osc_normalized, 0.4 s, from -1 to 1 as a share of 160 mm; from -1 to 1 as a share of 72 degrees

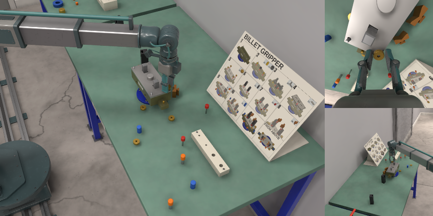R 748 -457 110, 0 0 -100, 86 50 0, 31. Base. Camera 273 -1321 1027, 32 61 -73, 89 -46 0

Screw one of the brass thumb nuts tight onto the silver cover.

[0.000, 0.000, 0.000, 0.000, 0.001, -0.230, 0.70, 0.000, 0.000, 0.000]
